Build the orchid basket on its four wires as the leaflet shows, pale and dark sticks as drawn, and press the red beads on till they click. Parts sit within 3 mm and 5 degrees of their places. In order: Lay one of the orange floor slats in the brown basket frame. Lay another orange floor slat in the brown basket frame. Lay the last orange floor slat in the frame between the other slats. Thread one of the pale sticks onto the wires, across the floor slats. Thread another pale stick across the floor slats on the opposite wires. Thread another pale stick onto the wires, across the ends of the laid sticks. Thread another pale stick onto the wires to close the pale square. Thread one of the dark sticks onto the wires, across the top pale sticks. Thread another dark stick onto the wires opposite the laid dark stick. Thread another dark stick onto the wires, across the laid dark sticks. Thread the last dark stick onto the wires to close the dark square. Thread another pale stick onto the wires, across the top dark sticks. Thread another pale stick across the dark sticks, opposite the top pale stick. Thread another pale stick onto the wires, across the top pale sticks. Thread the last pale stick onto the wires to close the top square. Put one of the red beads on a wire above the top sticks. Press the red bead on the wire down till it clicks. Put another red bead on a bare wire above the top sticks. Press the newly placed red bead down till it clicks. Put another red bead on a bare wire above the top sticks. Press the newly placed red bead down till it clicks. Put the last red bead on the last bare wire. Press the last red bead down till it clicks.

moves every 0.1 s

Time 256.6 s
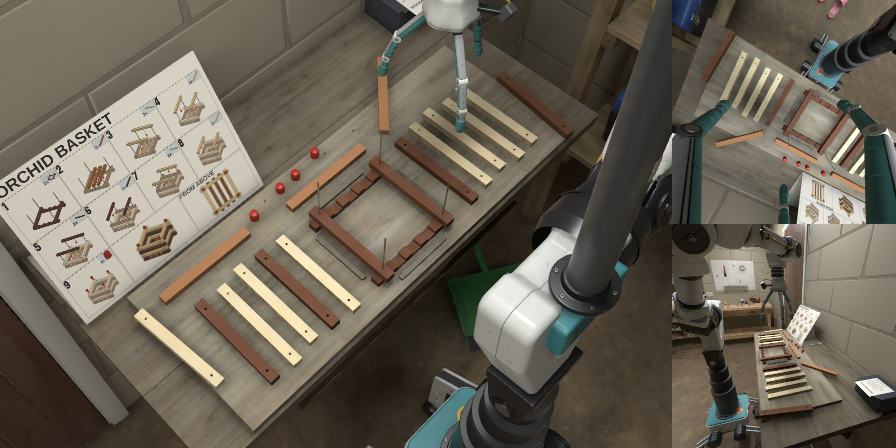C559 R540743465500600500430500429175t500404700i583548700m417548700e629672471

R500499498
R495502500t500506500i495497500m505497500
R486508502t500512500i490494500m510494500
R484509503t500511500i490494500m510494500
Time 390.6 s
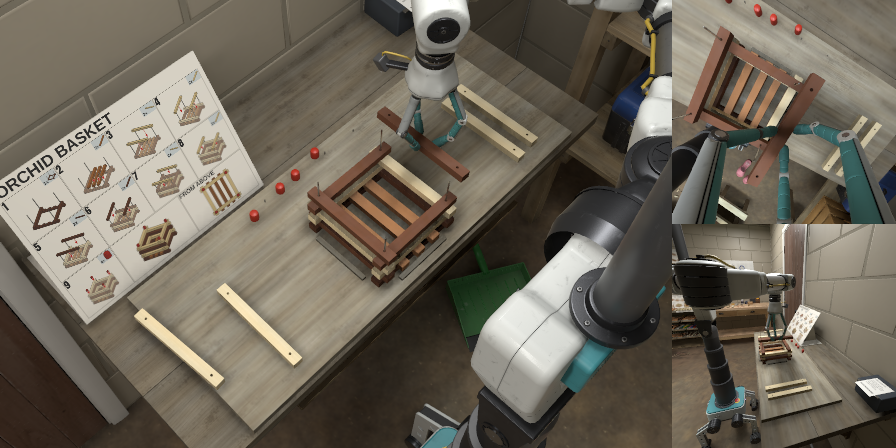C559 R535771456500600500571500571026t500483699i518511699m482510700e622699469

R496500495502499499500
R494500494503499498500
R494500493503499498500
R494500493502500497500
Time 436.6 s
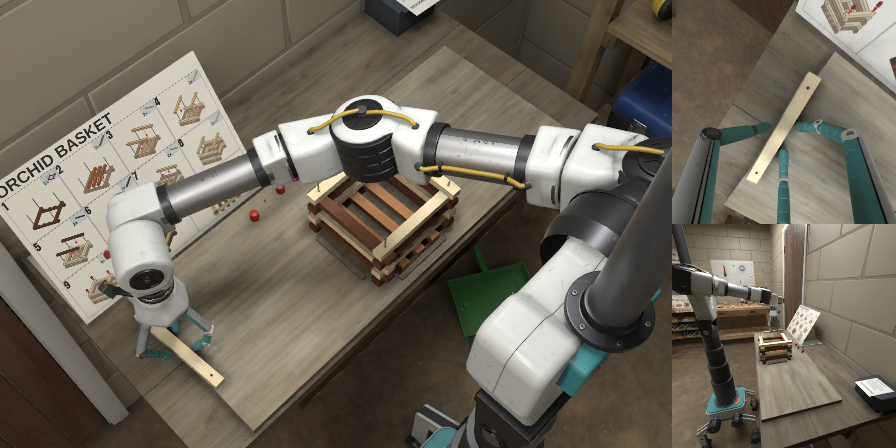C559 R431808377500600500564500577042t500472700i524513700m476513699e510718415

hold
hold
hold
Rt500507501i494497500m506497500
Rt500511499
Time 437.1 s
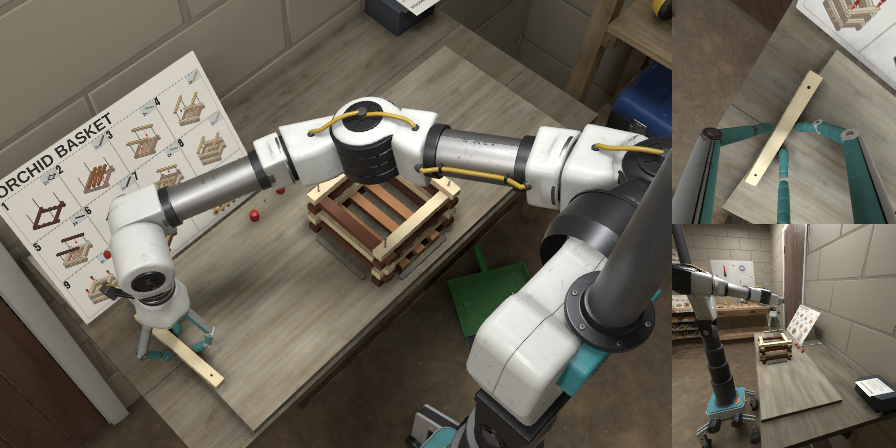C559 R431808377500600500564500577038t500475700i522512700m478512699e510719415

Rt500512498
Rt500514496m502499500
Rt500514496i497497499m503497500
Rt500514495i496495498m504495499
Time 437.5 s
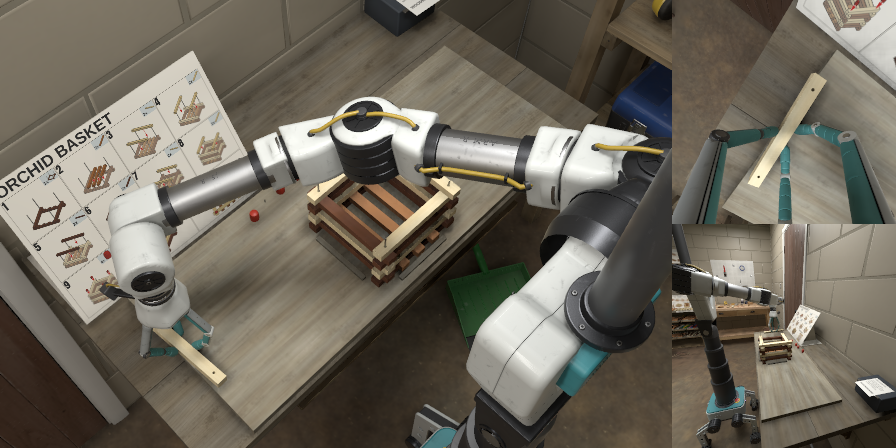C559 R431808377500600500564500577028t500485698i518514700m481514700e510719415

Rt500514495i495491497m505491498
Ri495487496m506487497
Ri494485496m507484496
Ri493484496
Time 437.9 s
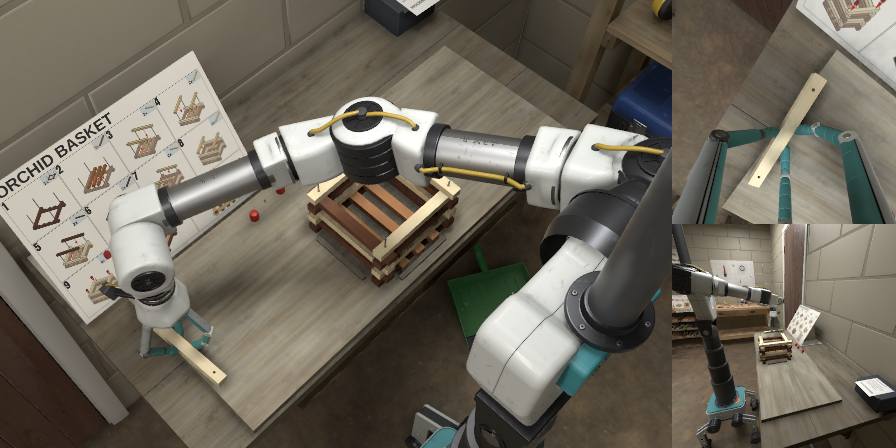C559 R431808377500600500564500577026t500485698i518512699m482512700e510719415

hold
hold
R501492499
R502484500
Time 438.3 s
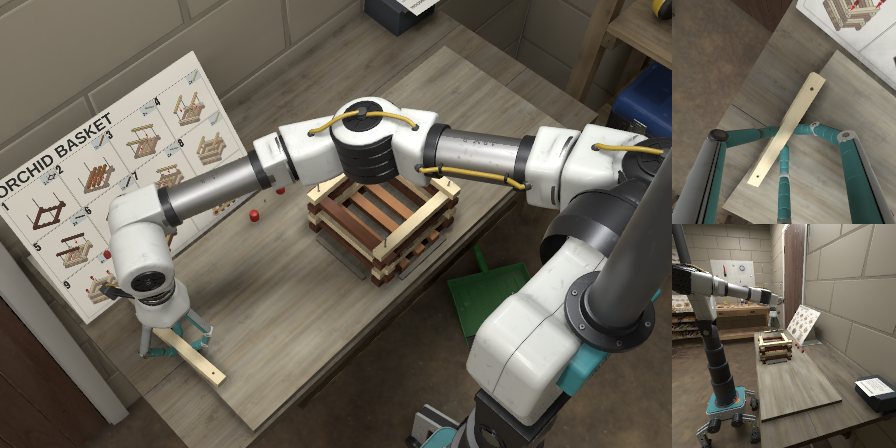C559 R431808377500600500564500577026t500483698i518511699m482511700e510718415

R509470505
R519459512500501500500
R533454521
R544457528500502500500
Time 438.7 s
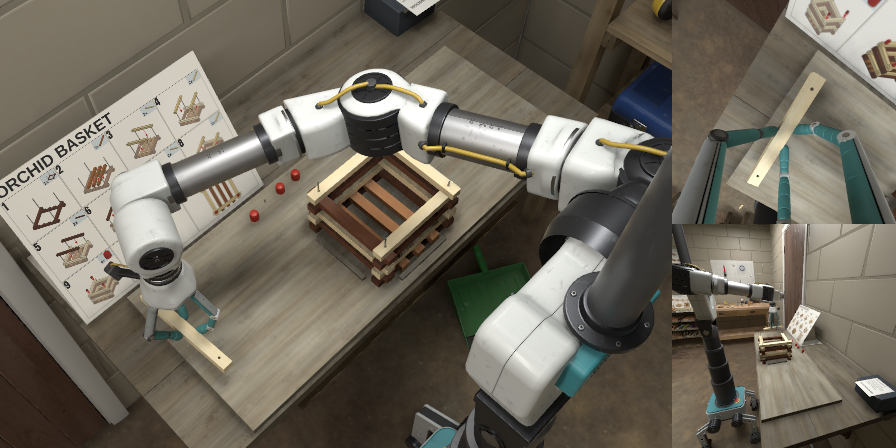C559 R437795381500600500565500576026t500483698i518511699m482511700e514712426

R552463534
R556468536500502499500
R558473537500502499500
R559476537500502499500
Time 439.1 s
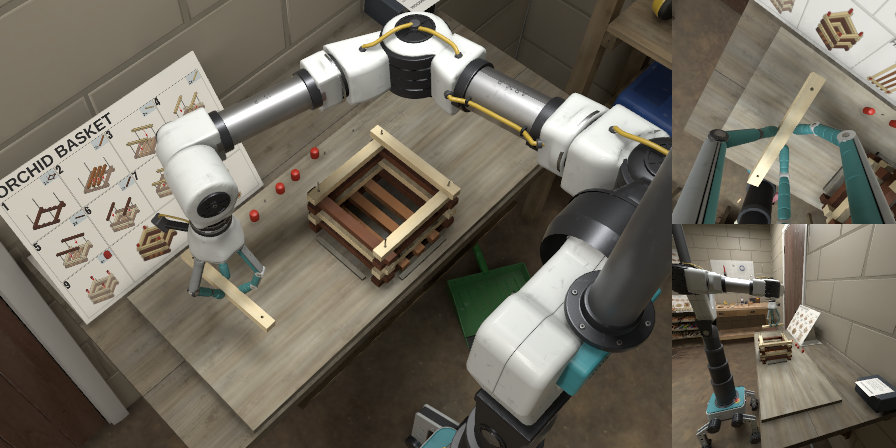C559 R456783394499600500566501575026t500483698i518511699m482511700e529705446

R559479538500502499500
R559481538500502499500
R559482538500502498500
R559482538500502498500
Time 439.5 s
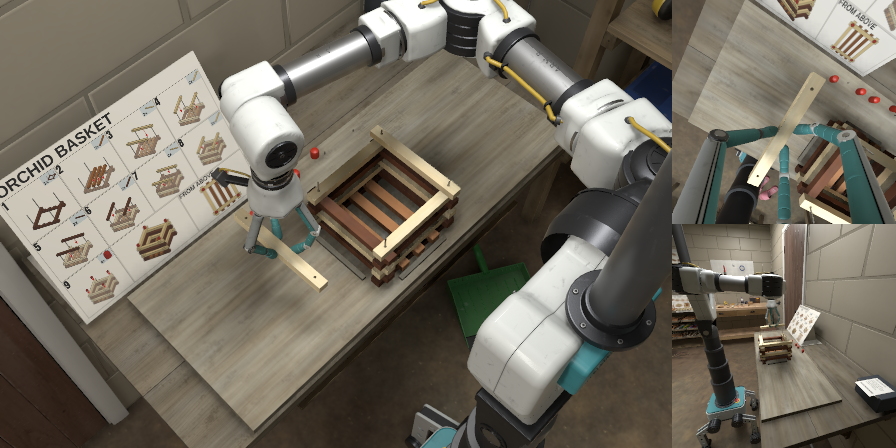C559 R477777409499600500568501573026t500483698i518511699m482511700e550702461

R558481538500502499500
R558482537500502499500
R553485533
R545490528500501499500
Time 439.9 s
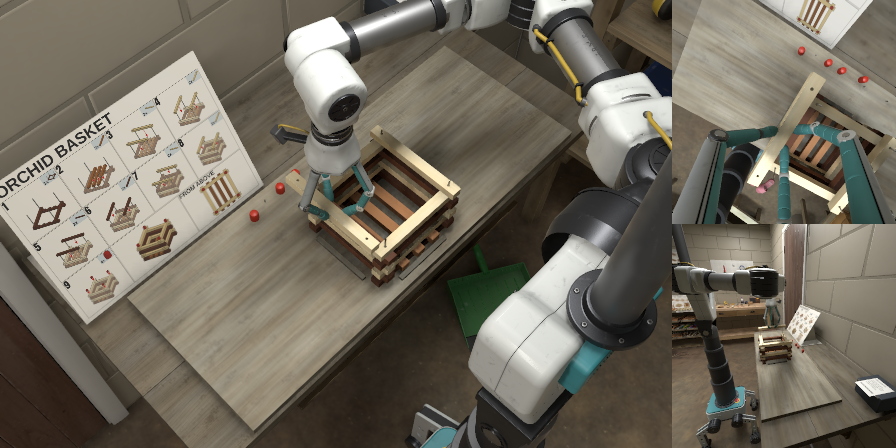C559 R498770423499600500570501571026t500483698i518511699m482511700e573699470

R531497519
R518502511
R508503503
R502502500
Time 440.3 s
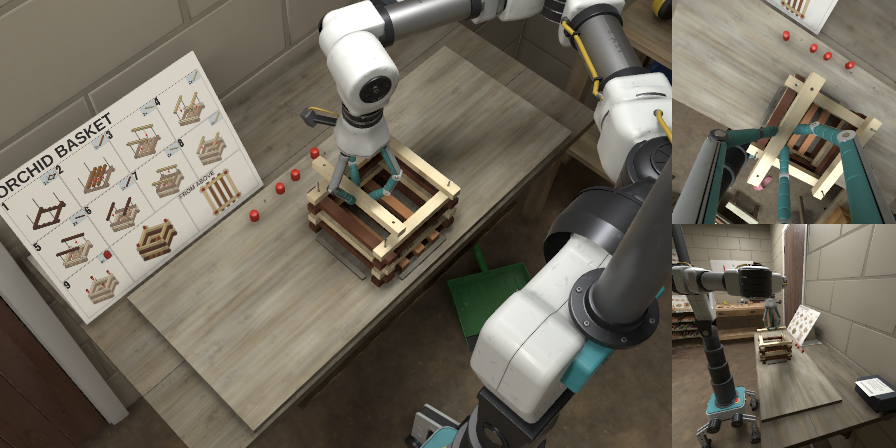C559 R507770429499600500570501571026t500483698i518511699m482511700e584699472

hold
hold
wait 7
R499499498
hold
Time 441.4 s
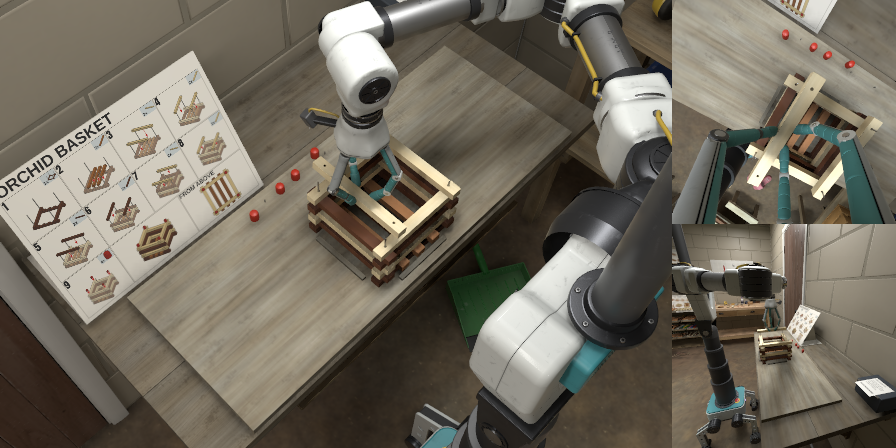C559 R507771429500600500570500571026t500483698i518511699m482511700e584699472

hold
hold
hold
R498499496501500499500
R496499494501500498500
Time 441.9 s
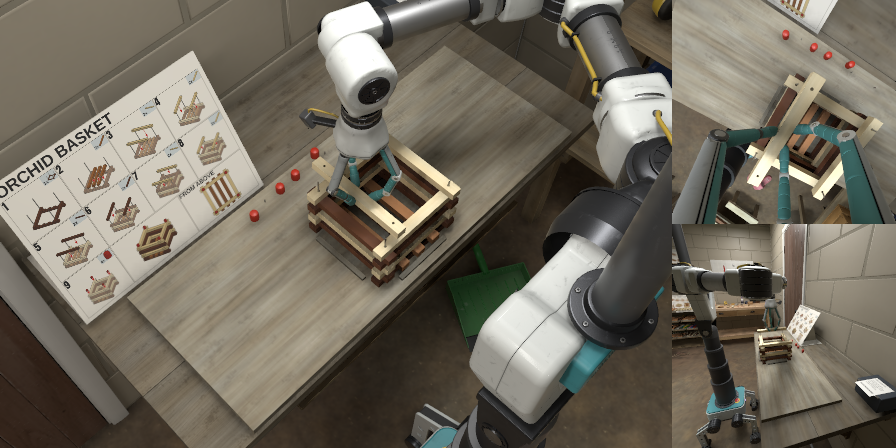C559 R507771428500600500570500571026t500483698i518511699m482511700e583699472

R495500493502500497500
R495500493
R495500493502500498500
R495500493502501498500
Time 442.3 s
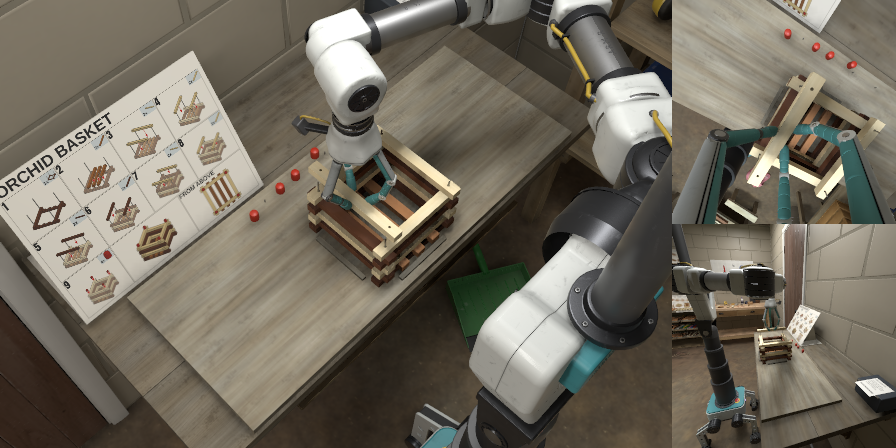C559 R505771427503600502570497571026t500483698i518511699m482511700e578699471

R495500493502500497500
R496501495
R498502496501500499500
R499503498
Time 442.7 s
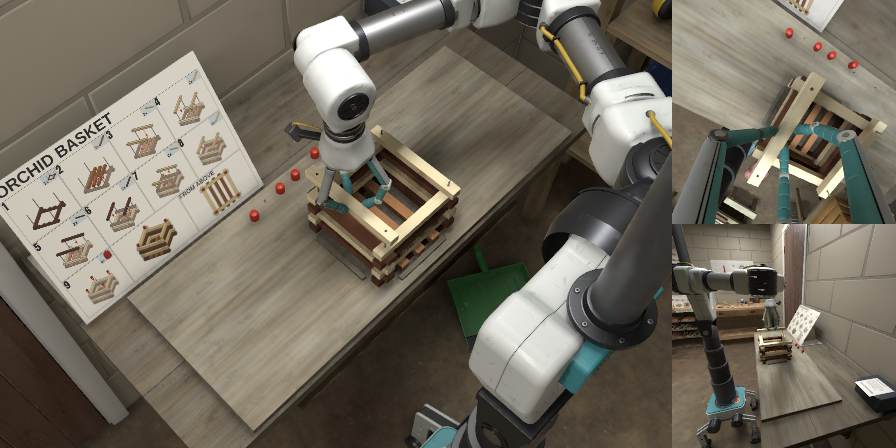C559 R504772425506600504570493571026t500483698i518511699m482511700e574699471

R500504498
R500505499
R500506498
R500506498
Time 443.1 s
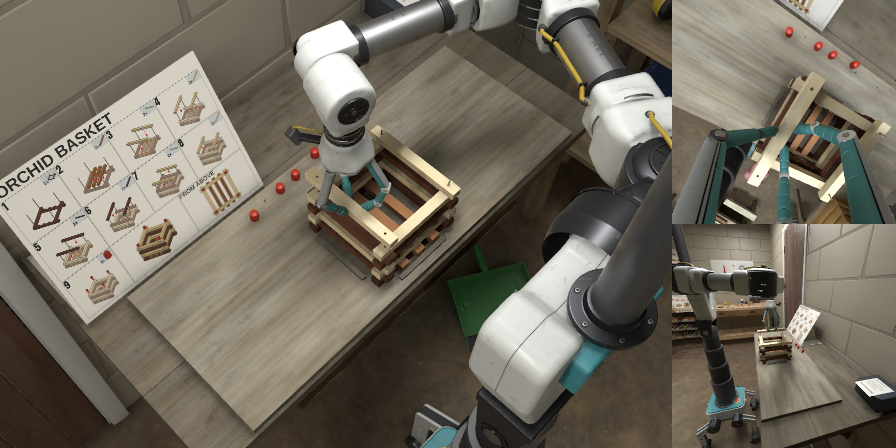C559 R504774425506600504570493571026t500483698i518511699m482511700e574700470

R500506498
R500505498
hold
hold
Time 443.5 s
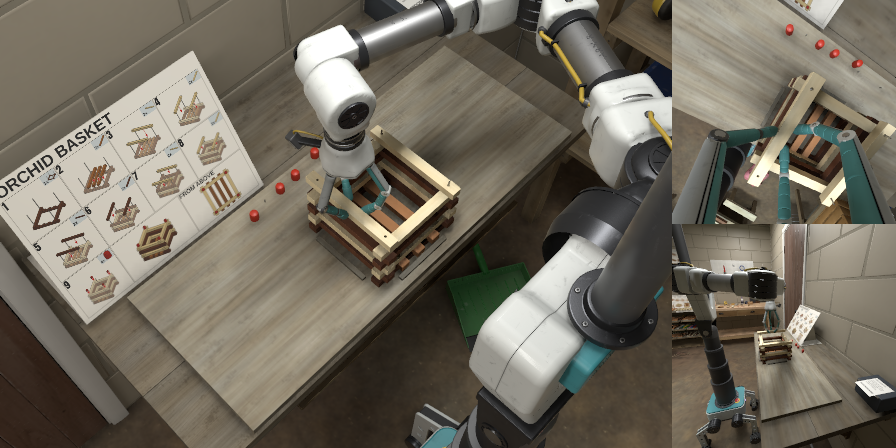C559 R504776425506600504570493571026t500483698i518511699m482511700e574701470

hold
R500504498
R500508499
R500510499
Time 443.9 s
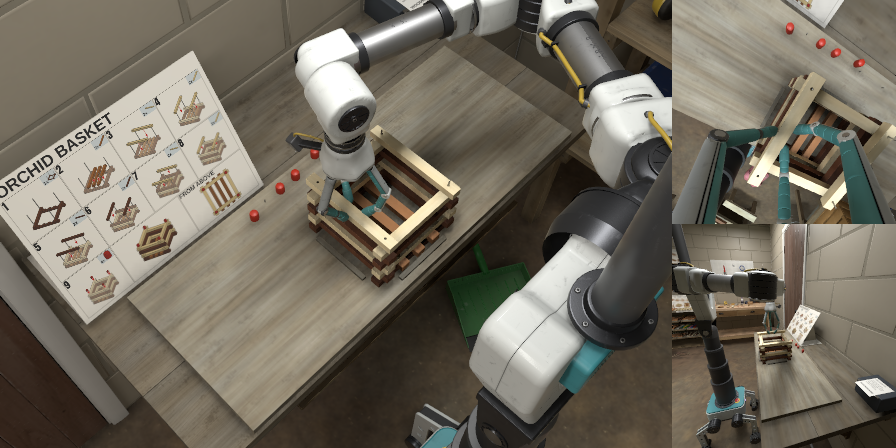C559 R504778425506600504570493571026t500483698i518511699m482511700e574701470

R500509499
R500506498
hold
hold
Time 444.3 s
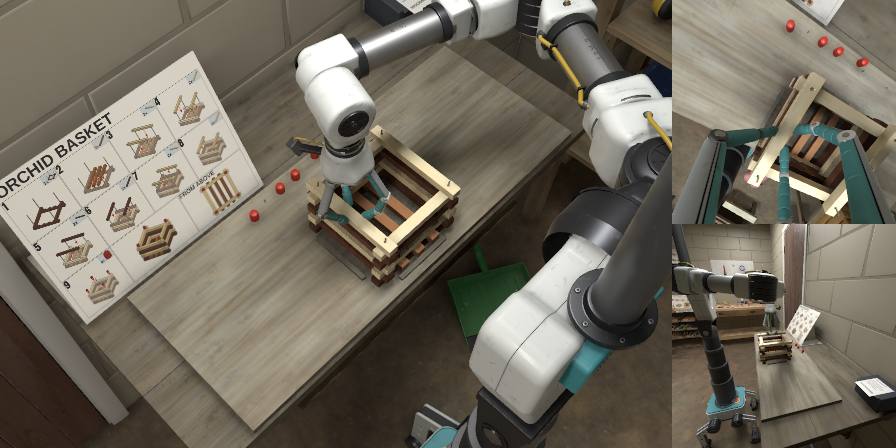C559 R504780425506600504570493571026t500483698i518511699m482511700e574703470

hold
Rt500512496i500499500m500499500
Rt500504499i500499500m500499500
Rt500499500i500499500m500499500
Rt500497500i501498499m499498499
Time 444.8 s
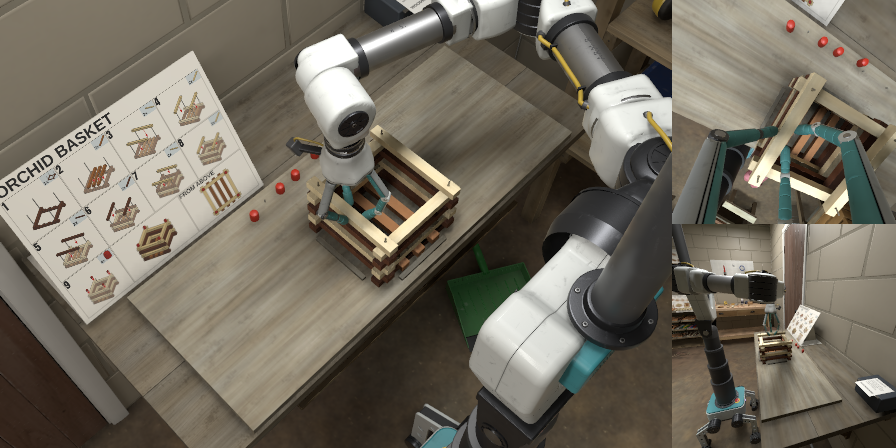C559 R504780425506600504570493571029t500483698i518513700m482513700e574703470

R501498500t500498500i502499500m498499500
R502497501t500498500i503500500m497500500
R502492500t500494500i505502500m495502500
R500486500t500493501
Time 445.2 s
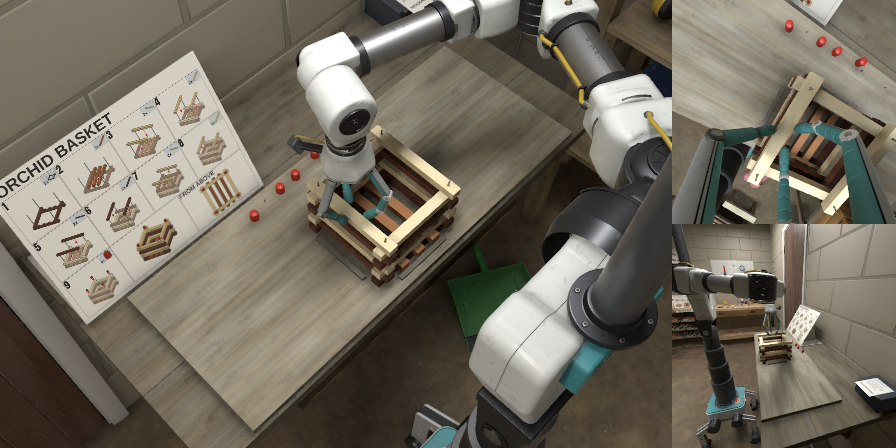C559 R504780426506600504570493571035t500478699i522513700m478513700e574702470

R493480505500499500500i502501500e501488501
R485477513500498500500e497485500
R472481525499495501500
R462489535499493501500
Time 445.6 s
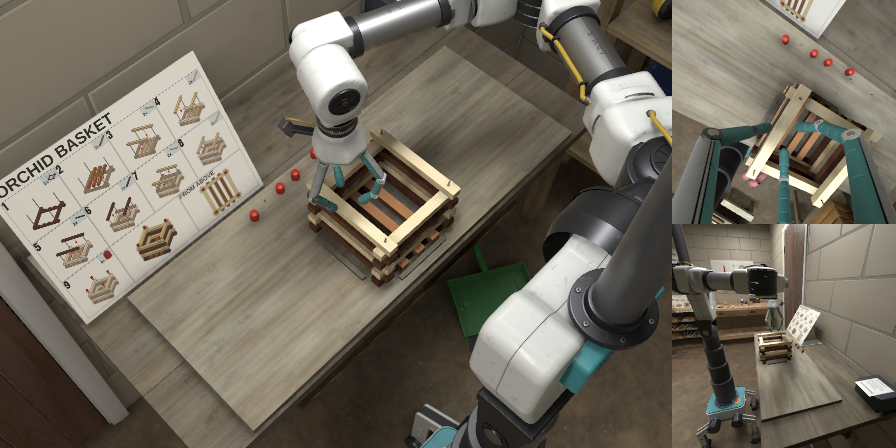C559 R499773430505600503569494573042t500473699i524514700m476514700e573698470

R455497542499492502500
R452505544499492502500
R454515543499492502500
R457525541499491502500
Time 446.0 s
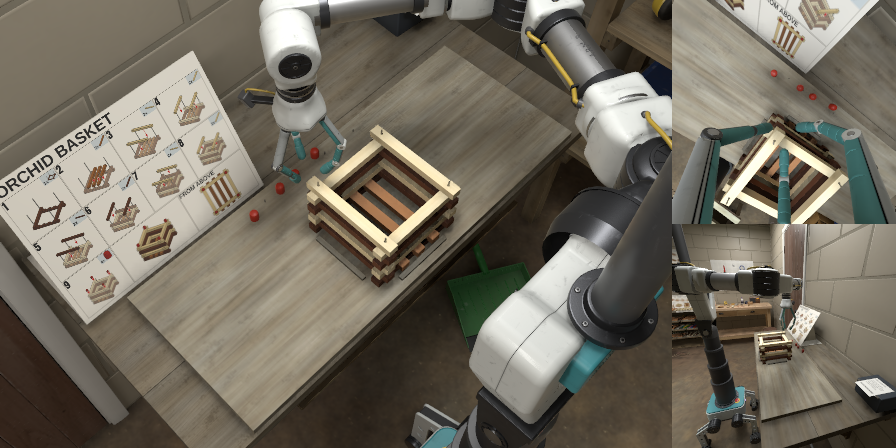C559 R482774446504600501561497579042t500473699i524514700m476514700e565699468

R463537535499491503500
R471547527500491503500
R481552517500493503500
R489550509500494502500
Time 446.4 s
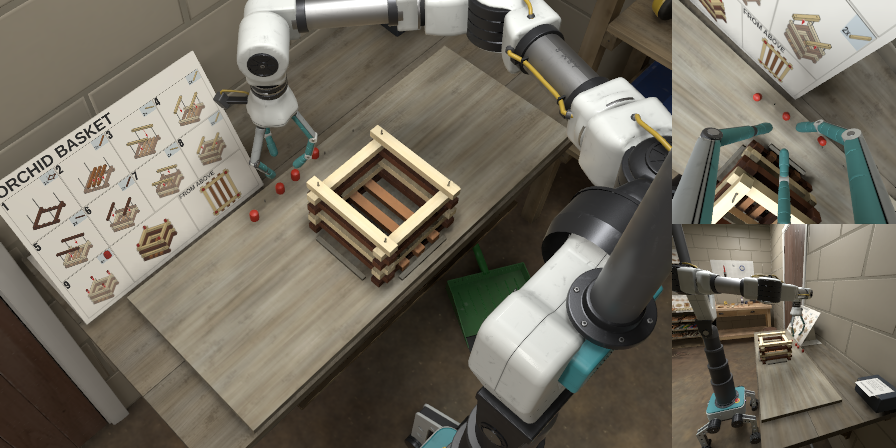C559 R471790457501600500552500585042t500473699i524514700m476514700e558707465

R496539503
R499525500
R500512499
hold
